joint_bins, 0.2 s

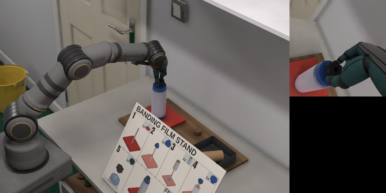R joints 33 39 24 72 11 43 -44, 621 -96 1047, 0 0 -100, 93 36 0, 14, tips 13 21 104, 13 59 105, 5 36 61. Torso joints 589. Camera -574 -1113 2050, 61 56 -57, 68 -73 2

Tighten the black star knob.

120 120 118 138 125 115 152 0 129 130 127 129 127 127 128 128 127 128
